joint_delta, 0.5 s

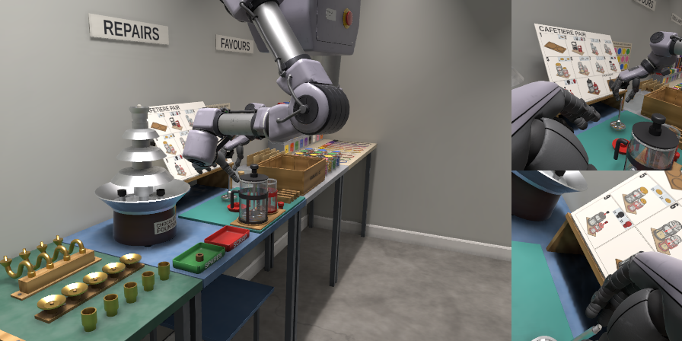R joints 2 15 91 48 -64 -58, 474 -270 148, 12 5 -99, 63 77 11, 22, tips 15 28 124, 22 65 125, 5 65 125, -11 40 66, -27 38 59. L joints -45 6 131 68 -55 -30, 200 82 241, -6 -73 -68, -92 31 -25, 96, tips 15 10 124, 26 -103 125, 5 -104 125, -16 -104 121, -39 -101 104. Torso joints 648. Base. Camera -552 973 513, 57 -79 -23, -81 -59 1

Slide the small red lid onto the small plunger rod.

R494509548494472536501t500500500i500500500m500500500r500500500l500500500 L500500501498499502500t500500500i500498500m500500500r500500500l499500500 B500500500
